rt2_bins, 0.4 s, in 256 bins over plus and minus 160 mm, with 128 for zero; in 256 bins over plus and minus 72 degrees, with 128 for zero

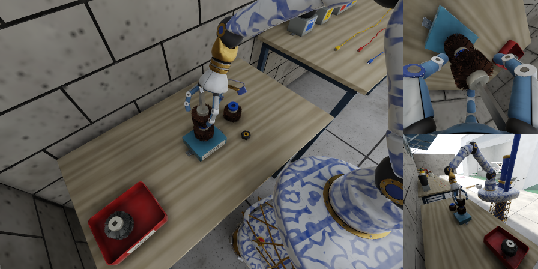R 492 229 185, -17 43 -89, -30 83 46, 94, tips 0 -55 147, 47 28 147, -47 28 147. Base. Camera 114 390 669, 52 -20 -83, -42 -90 -5

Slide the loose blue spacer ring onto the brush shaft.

0 128 128 170 128 128 128 86 128 128 128 128 128 128 128 128 128 128 128 128
